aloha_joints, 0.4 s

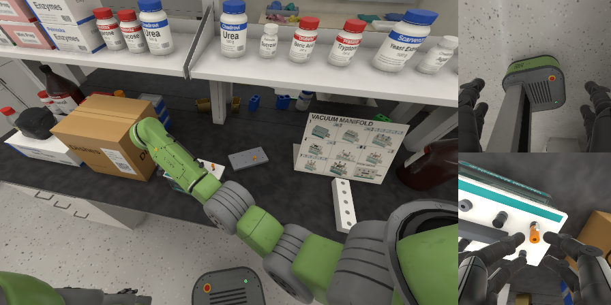R joints -42 26 50 30 129 118 95, 556 163 1082, 26 -3 -96, 10 99 0, 23, tips 18 -20 147, 18 19 147, -18 19 147, -18 -19 146. L joints 84 7 -11 70 147 100 -129, 98 436 694, -7 -28 -96, 97 -26 0, 126, tips 18 74 147, 18 -74 147, -18 -74 147, -18 74 147. Torso joints 843. Base. Head -8 51. Camera 107 -8 1684, 62 -9 -78, -14 -99 0
[1.458, 0.125, -0.188, 1.214, 2.567, 1.737, -2.243, 1.00, 0.018, 0.074, 0.147, 0.018, -0.074, 0.147, -0.018, -0.074, 0.147, -0.018, 0.074, 0.147, -0.730, 0.455, 0.877, 0.528, 2.245, 2.065, 1.665, 0.18, 0.018, -0.020, 0.147, 0.018, 0.019, 0.147, -0.018, 0.019, 0.147, -0.018, -0.019, 0.146, 0.843, 0.000, 0.000, 0.000, -0.141, 0.898]

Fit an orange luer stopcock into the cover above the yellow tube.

[1.458, 0.130, -0.191, 1.206, 2.571, 1.729, -2.239, 1.00, 0.018, 0.074, 0.147, 0.018, -0.074, 0.147, -0.018, -0.074, 0.147, -0.018, 0.074, 0.147, -0.730, 0.472, 0.940, 0.481, 2.214, 2.117, 1.629, 0.18, 0.018, -0.020, 0.147, 0.018, 0.019, 0.147, -0.018, 0.019, 0.147, -0.018, -0.019, 0.146, 0.845, 0.000, 0.000, 0.000, -0.141, 0.898]
